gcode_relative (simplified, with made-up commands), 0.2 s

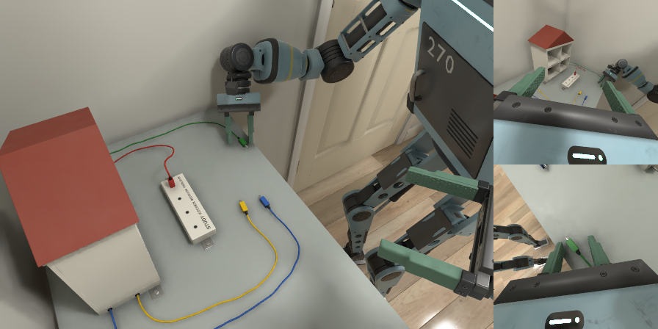R 495 -154 16, 5 61 -79, 100 -8 0, 46. L 378 299 333, 74 -65 -19, -66 -75 -2, 110. Base. Camera 599 469 651, -13 -64 -76, -98 17 2

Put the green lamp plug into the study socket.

T1 G91 G1 X0.1 Y-0.4 Z-0.1 A0.2 B0.3 C0.0 S5.6
